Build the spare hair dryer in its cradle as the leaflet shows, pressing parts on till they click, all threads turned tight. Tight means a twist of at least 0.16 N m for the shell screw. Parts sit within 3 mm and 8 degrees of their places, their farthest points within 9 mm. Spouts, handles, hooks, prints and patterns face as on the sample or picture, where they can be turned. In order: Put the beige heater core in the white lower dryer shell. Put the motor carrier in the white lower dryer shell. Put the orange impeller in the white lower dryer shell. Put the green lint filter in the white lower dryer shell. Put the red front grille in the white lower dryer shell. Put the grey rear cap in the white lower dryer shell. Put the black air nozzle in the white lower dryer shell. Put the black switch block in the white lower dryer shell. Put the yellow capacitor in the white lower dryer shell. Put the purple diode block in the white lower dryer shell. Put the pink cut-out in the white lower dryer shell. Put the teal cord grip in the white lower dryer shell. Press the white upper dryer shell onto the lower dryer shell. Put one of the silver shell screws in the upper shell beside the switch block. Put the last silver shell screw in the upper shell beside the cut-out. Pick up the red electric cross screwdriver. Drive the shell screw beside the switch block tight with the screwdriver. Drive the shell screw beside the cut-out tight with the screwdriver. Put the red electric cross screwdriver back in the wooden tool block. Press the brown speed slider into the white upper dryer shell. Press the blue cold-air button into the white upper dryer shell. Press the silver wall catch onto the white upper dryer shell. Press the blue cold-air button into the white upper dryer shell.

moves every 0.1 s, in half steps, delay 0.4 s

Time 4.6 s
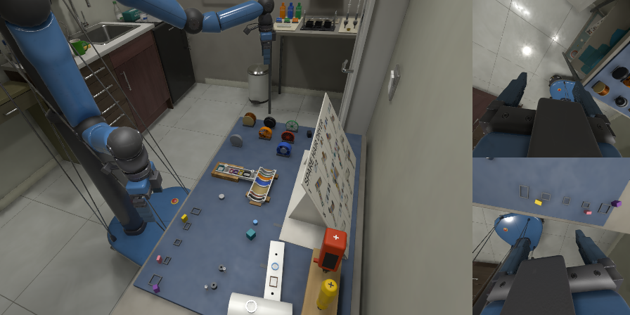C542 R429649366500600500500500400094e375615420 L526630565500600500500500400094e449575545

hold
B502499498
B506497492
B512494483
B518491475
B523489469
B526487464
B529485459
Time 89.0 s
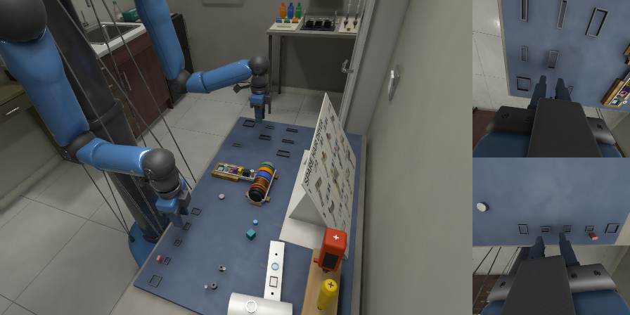C542 R445663360501600501481501402032e376614398 L513656475500600500464500407022e436615490

R477526466496498501500
R490522486
R497510495
hold
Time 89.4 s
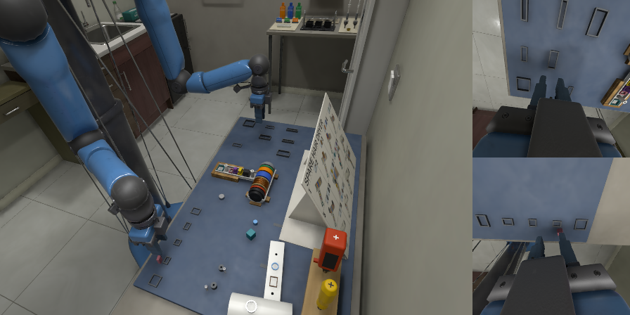C542 R433666341500600501486501401032e380614401 L513656475500600500464500407022e436615490

R500500500500500500500
hold
hold
R500512500500508500500
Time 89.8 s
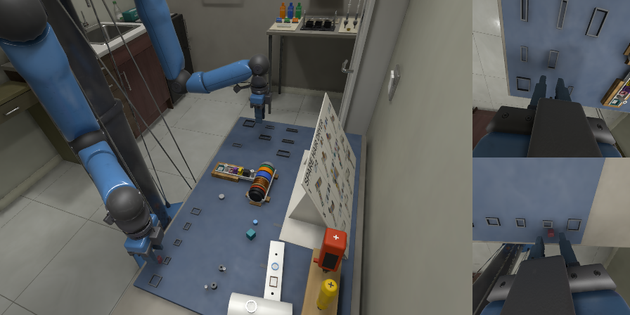C542 R431669338500600500487500401032e381614401 L513656475500600500464500407022e436615490

R500526500500514500500
R500528502500510500500
R500522500
R500514500
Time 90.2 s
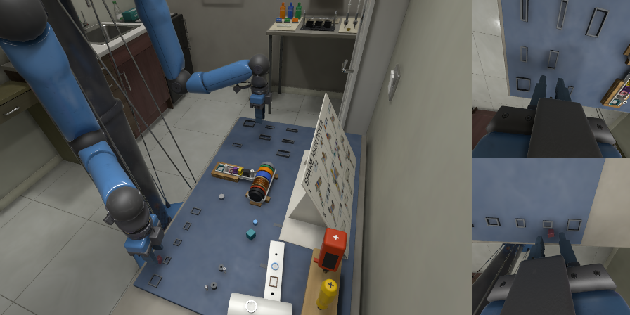C542 R431670338500600500486500401032e381614401 L513656475500600500464500407022e436615490

R500504500500500500478
hold
R500500500
hold
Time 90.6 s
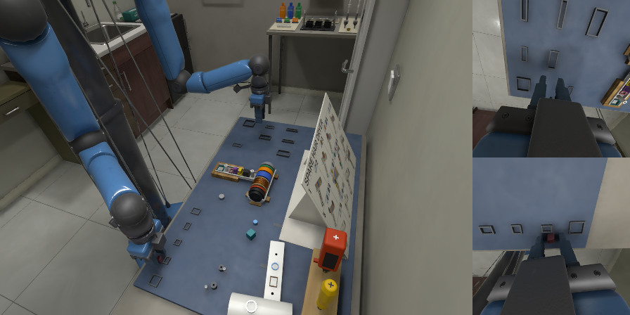C542 R431675338500600500480500402032e381614401 L513656475500600500464500407022e436615490

hold
R500500500500500500495
R500496502
R504484509
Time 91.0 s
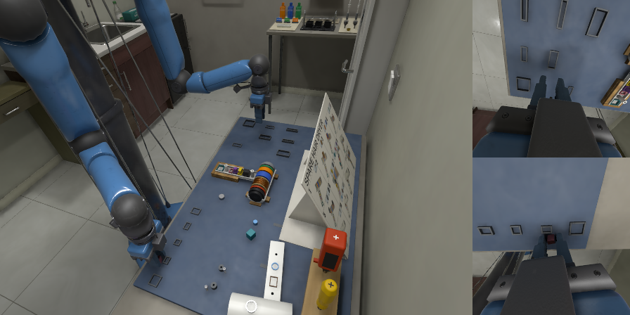C542 R431676338500600500480500402015e381614401 L513656475500600500464500407022e436615490

R511470520500502500500
R530468548
R548474579500504500500
R558480593
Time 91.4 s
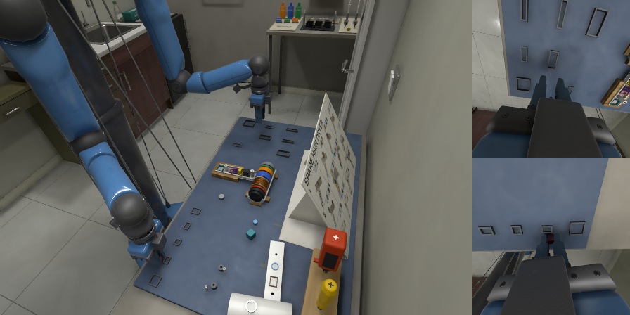C542 R431675339500600500480500402013e381614401 L513656475500600500464500407022e436615490

R559484597502506500500
R561486596
R561488596501506498500
R561488596501506498500
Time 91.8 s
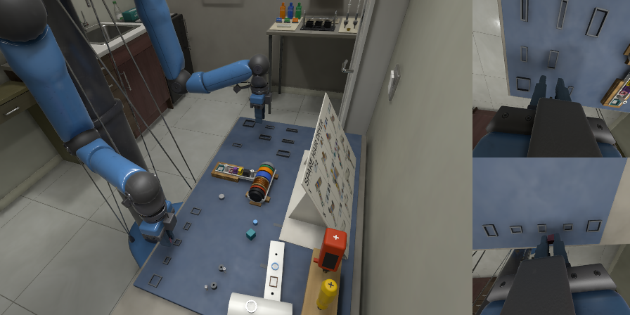C542 R439669352499600499477499403013e377614402 L513656475500600500464500407022e436615490

R561486596504506499500
R561484598504506499500
R561486598502506500500
R561486596
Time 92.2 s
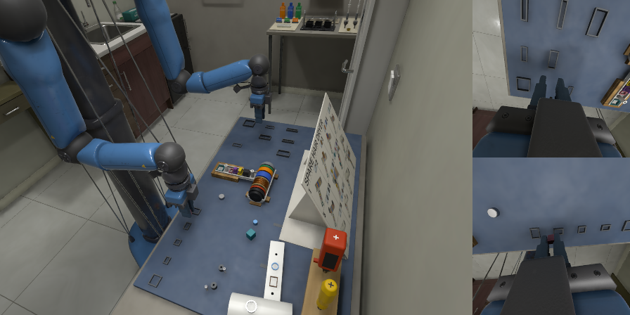C542 R452666373500600499473499404013e375614396 L513656475500600500464500407022e436615490

R561486596502504500500
R561488596502506500500
R560496594502506500500
R550514580502506500500
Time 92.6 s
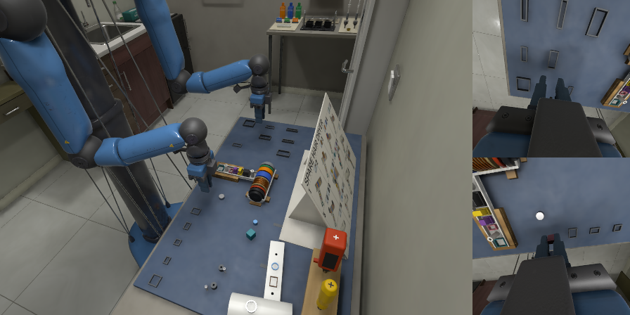C542 R465663395500600499469499405013e384615391 L513656475500600500464500407022e436615490

R537532561
R523536534
R509530512
R502516501
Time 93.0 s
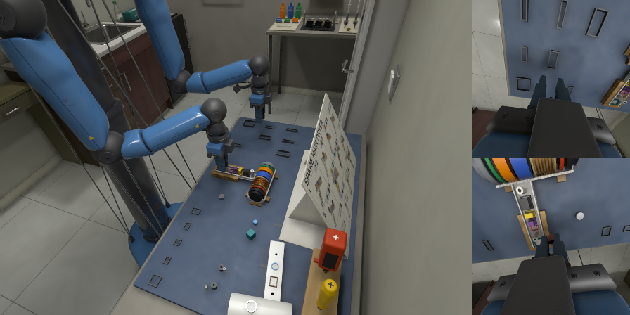C542 R478661415500600499466499406013e400615393 L513656475500600500464500407022e436615490

R500506500
hold
hold
hold
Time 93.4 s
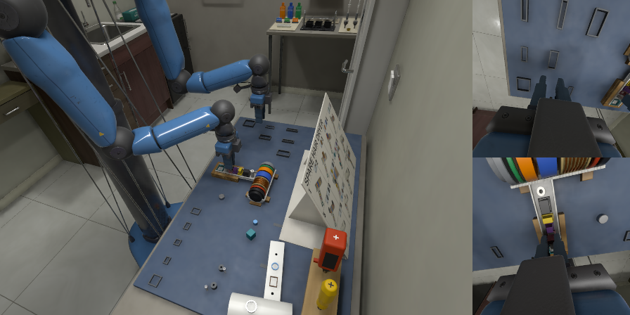C542 R482668422500600500465500406013e406614396 L513656476500600500464500407022e436615490

hold
hold
hold
hold
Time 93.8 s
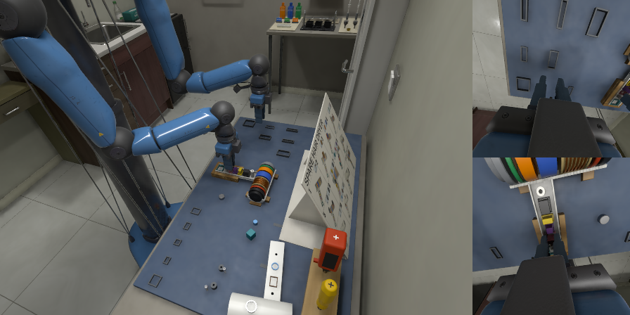C542 R482669422500600500465500406013e406614396 L513656475500600500464500407022e436615490

R500502500
R500504500
R500508500
R500510500
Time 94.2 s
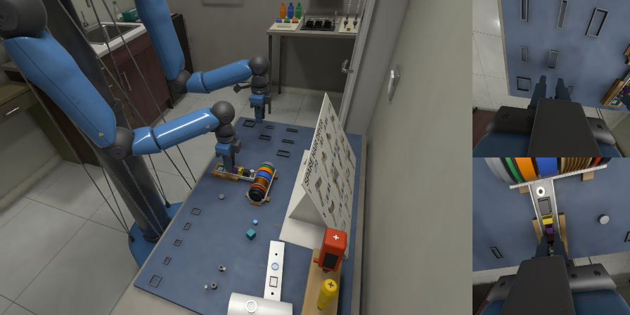C542 R482669422500600500465500406013e406614396 L513656475500600500464500407022e436615490

R498510500
R500514500
hold
hold
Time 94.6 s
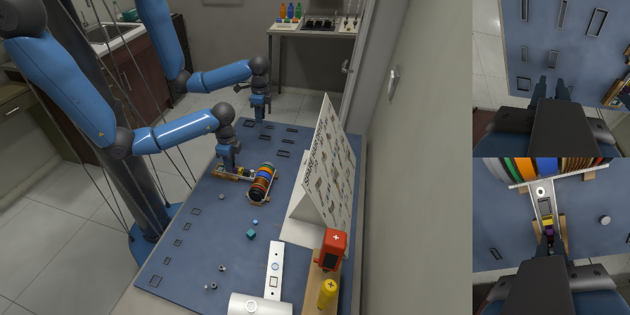C542 R482670422500600500465500406013e406614396 L513656475500600500464500407022e436615490

R500500500
hold
R500500500500500500510
R500500500500500500507
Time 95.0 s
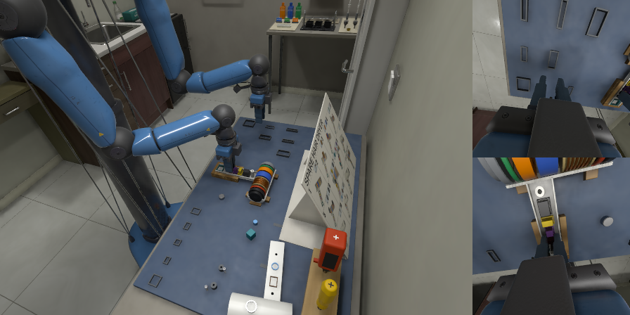C542 R482672422500600500465500406013e406614396 L513656475500600500464500407022e436615490

hold
hold
R500496500
R500480498
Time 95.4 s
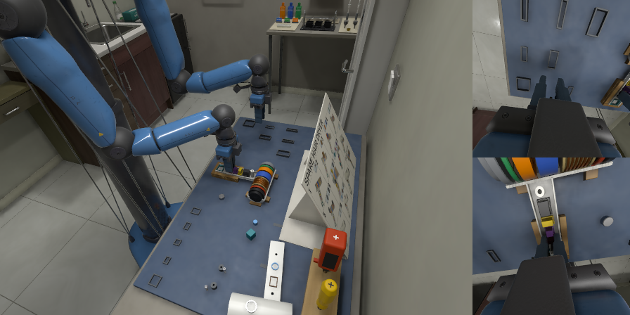C542 R482672422500600500465500406013e406614396 L513656475500600500464500407022e436615490

R500462492500502500500
R508454465500508500500
R516458432500514500500
R521476408500518500500
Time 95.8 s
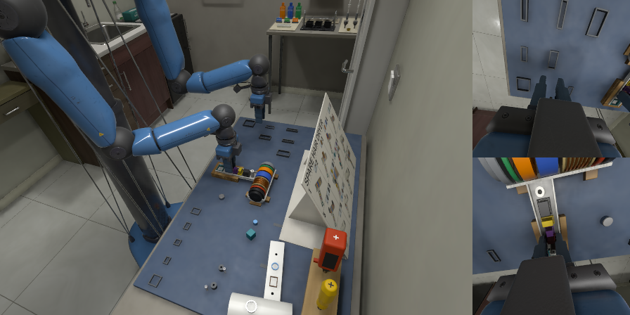C542 R482671422500600500465500406020e406614396 L513656475500600500464500407022e436615490

R524494397498518500520
R525502393498518500500
R525504393500520500500
R525504393500520500500
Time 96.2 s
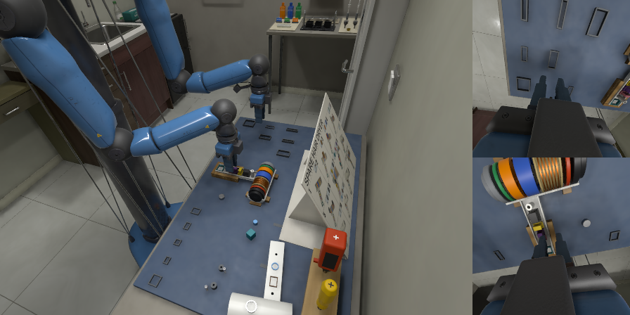C542 R484662411500600500458501409020e406614395 L513656476500600500464500407022e436615490

R525504393498520500500
R525504393498520500500
R524506395498518499500
R521514408498518499500
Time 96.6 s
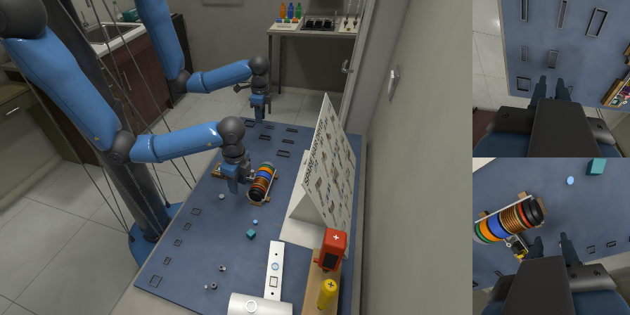C542 R490662388500600501445501417040e410613391 L513656475500600500464500407022e436615490

R517522428498516500500
R511524454498510500500
R505524478
R502514493
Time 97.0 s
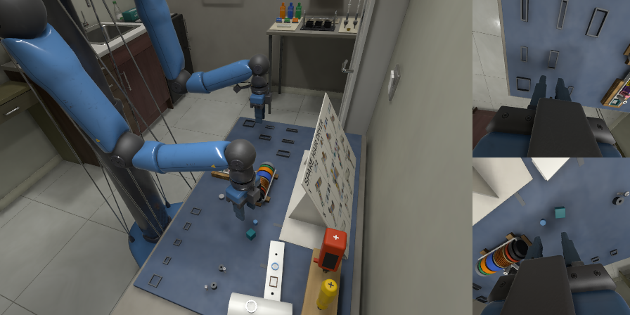C542 R495664364500600500433500426040e417611384 L513656475500600500464500407022e436615490

hold
hold
hold
hold
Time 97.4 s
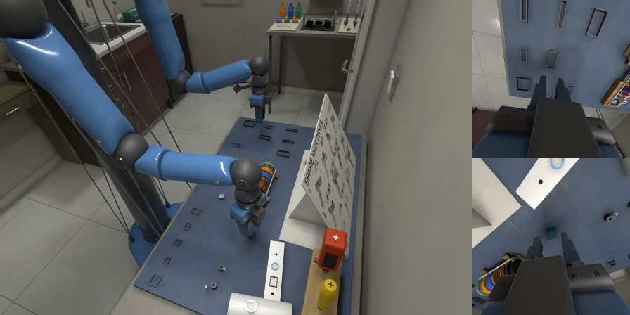C542 R498669356500600500428500430040e422609380 L513656475500600500464500407022e436615490

R502514500502502500500
R502528500
R500528500500502500500
R500522500
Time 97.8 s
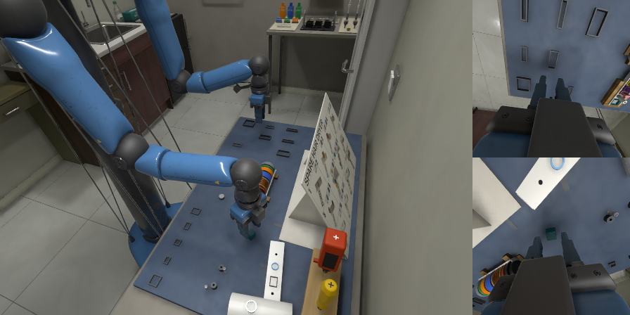C542 R498669356500600500428500430040e422609380 L513656475500600500464500407022e436615490

R500512500
R500504500500500500477
hold
R500500500
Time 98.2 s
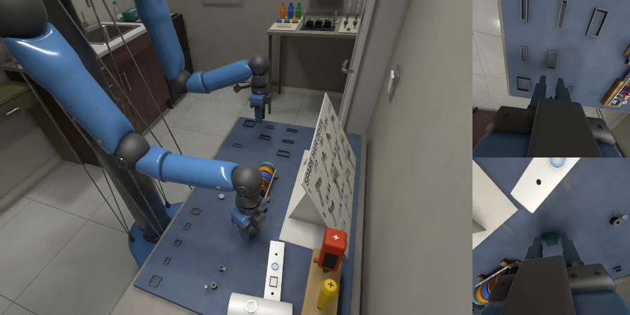C542 R498674355500600500428500431040e422608380 L513656475500600500464500407022e436615490

hold
hold
hold
R499496502500500500494
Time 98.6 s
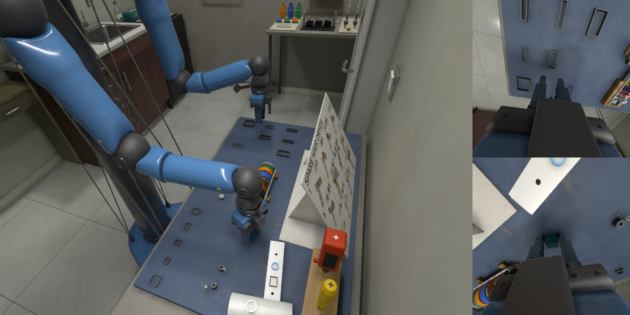C542 R498676355500600500427500431027e423608380 L513656475500600500464500407022e436615490

R495480512500496500500
R490466527500492500500
R478462561500488500500
R465464595500484500500
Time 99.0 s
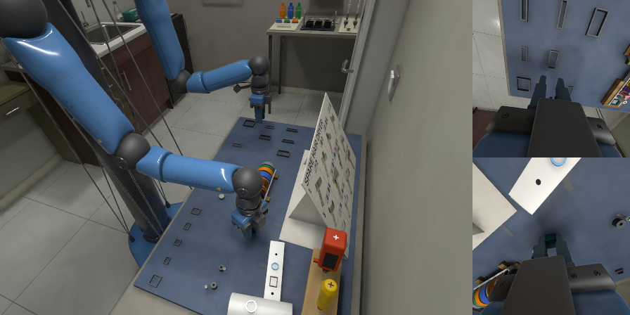C542 R498675355500600500427500431021e422608380 L513656475500600500464500407022e436615490

R459468611500482500500
R458470615500480500500
R458472613502480501500
R458474613502480501500
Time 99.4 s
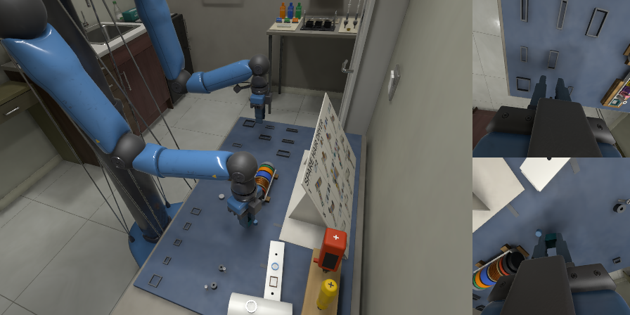C542 R495669365500600500433500426021e418610383 L513656475500600500464500407022e436615490

R458474615500478502500
R458476615500478502500
R460482613502478501500
R460496606502480500500
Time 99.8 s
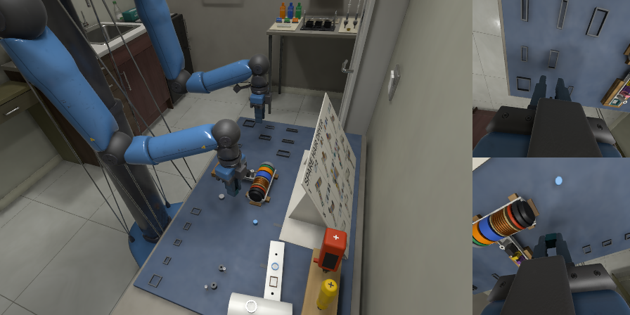C542 R485662390500600500444500417021e407614390 L513656476500600500464500407022e436615490

R469524584502484500500
R480550554
R490554527502496501500
R498542511
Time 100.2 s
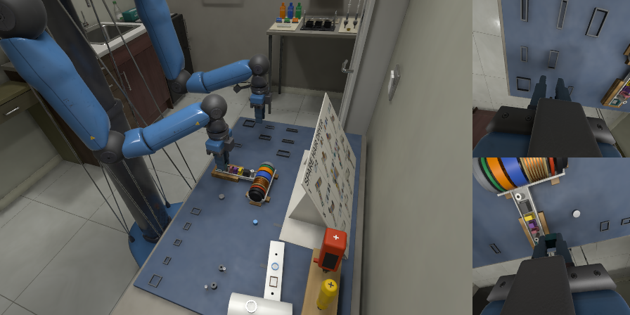C542 R476657415500600499459499409021e401614393 L513656475500600500464500407022e436615490

R500522502500500500500
hold
R498500500
hold
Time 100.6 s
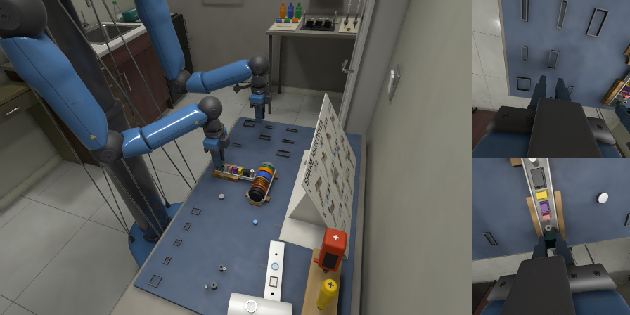C542 R472667425500600500465500406021e398615394 L513656475500600500464500407022e436615490

hold
hold
hold
hold
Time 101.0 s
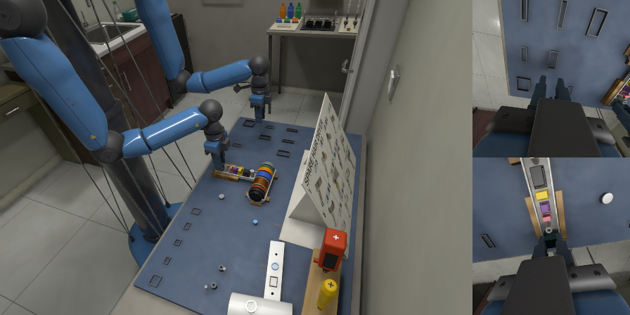C542 R472669426500600500464500407021e398615394 L513656475500600500464500407022e436615490

hold
R500502500
R502504500
R502508500
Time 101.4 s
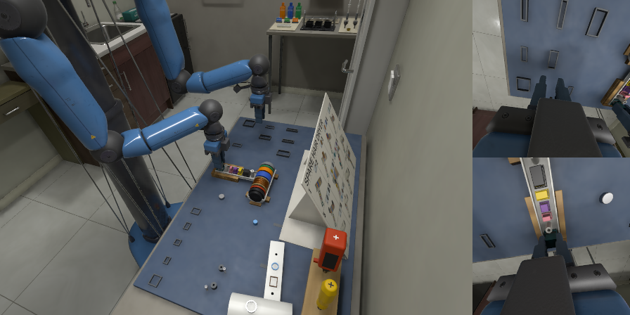C542 R472669425500600500464500407021e398615394 L513656475500600500464500407022e436615490

R500510500
R500510500
R500510500
hold
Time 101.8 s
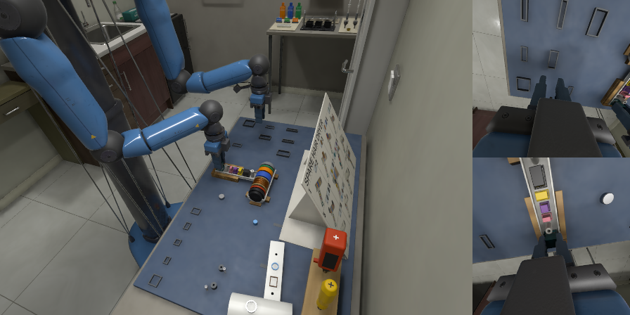C542 R472670425500600500464500407021e398615394 L513656475500600500464500407022e436615490

hold
R500500500500500500510
R498500500500500500507
hold
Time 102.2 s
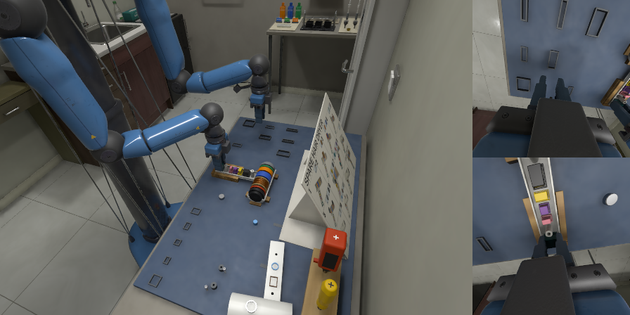C542 R472672425500600500464500407021e398615394 L513656475500600500464500407022e436615490

R500500500
hold
hold
R500496500
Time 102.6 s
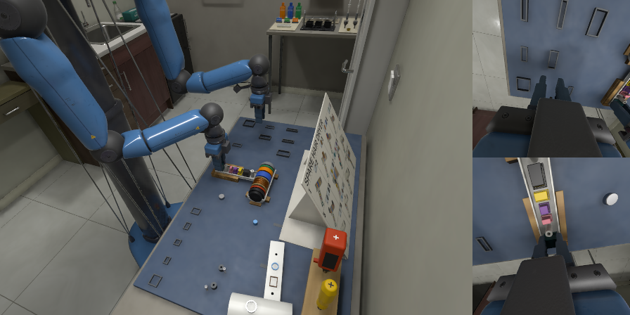C542 R472672425500600500464500407021e398615394 L513656475500600500464500407022e436615490

R500476498
R502456491500502500500
R509452469498512500500
R519460444496524501500
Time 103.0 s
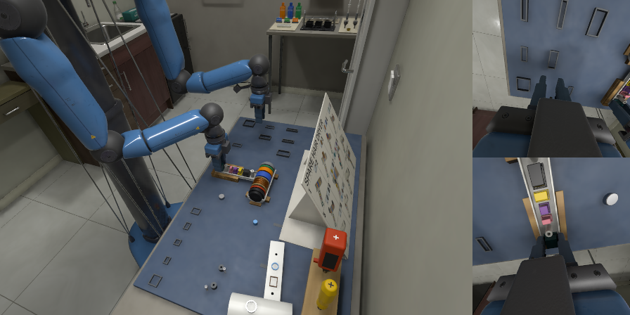C542 R472672425500600500464500407028e398615394 L513656475500600500464500407022e436615490

R528478419494532499500
R534492401492534500530
R535498397492536500500
R535500397492536500500
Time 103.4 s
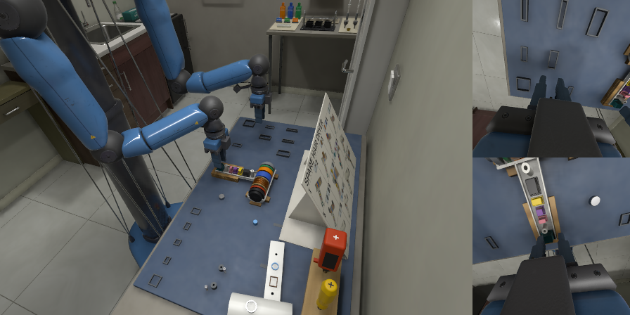C542 R474663421500600499458499409028e399615394 L513656476500600500464500407022e436615490

R535502397492536500500
R535502399491538498500
R533500399491538496500
R533500397491536496500
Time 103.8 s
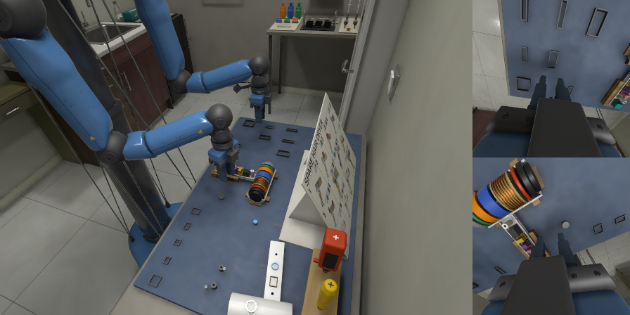C542 R481661399499600494436495424028e402614393 L513656475500600500464500407022e436615490

R535500397491536496500
R535502399491538496500
R535502399491538496500
R535500399491536496500
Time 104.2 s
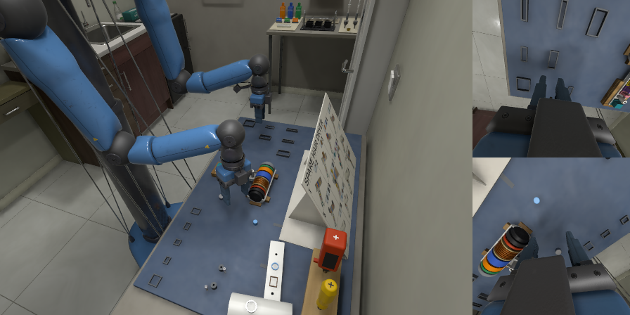C542 R489661377498599489417492445058e410613390 L513656475500600500464500407022e436615490

R535500399490536494500
R535500397490536494500
R535500397490534494500
R535502399490534492500
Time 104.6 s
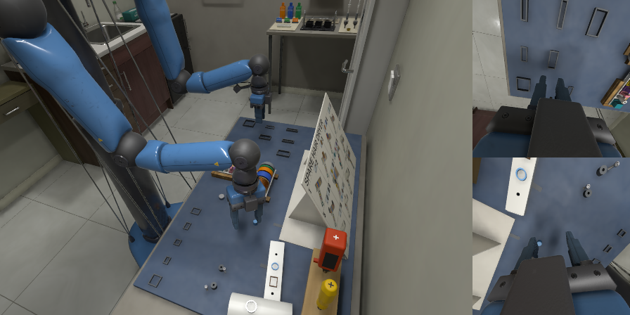C542 R496662354496599484404492472058e420610384 L513656475500600500464500407022e436615490

R532508404492534492500
R529516415492532494500
R521522443495522495500
R511524470497510497500
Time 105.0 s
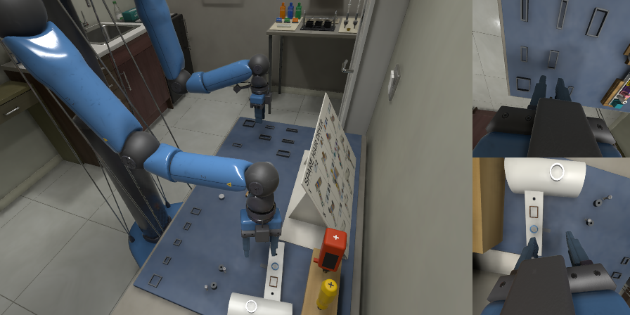C542 R504662331495598478400495499058e431603375 L513656475500600500464500407022e436615490

R504516491
R502504500498500499500
R500500502
hold
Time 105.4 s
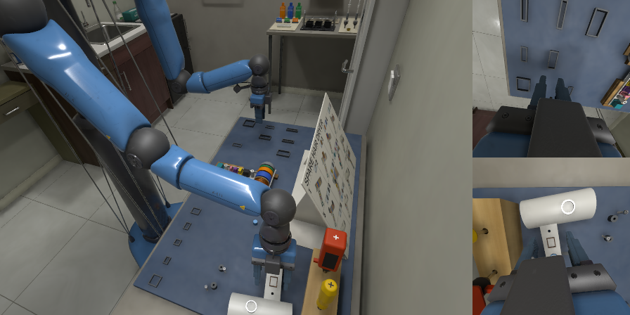C542 R510666315494597476402499520058e442594365 L513656475500600500464500407022e436615490

hold
hold
R500528500
R500552502
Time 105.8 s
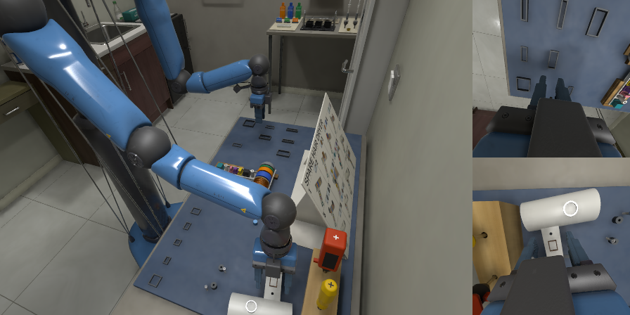C542 R510668315495597475402500520058e443593364 L513656476500600500464500407022e436615490

R500540502
R500518500500500498470
R500506500
hold
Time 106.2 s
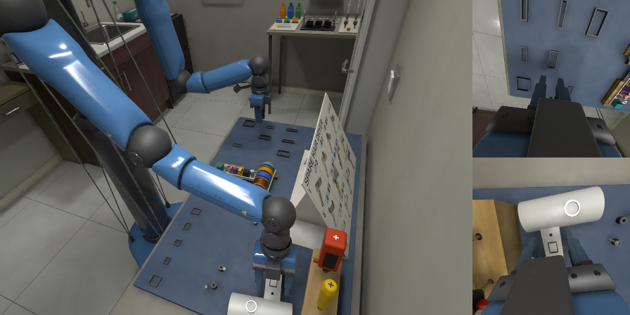C542 R510672315495597475402500520058e444592364 L513656475500600500464500407022e436615490

hold
hold
hold
R499498502
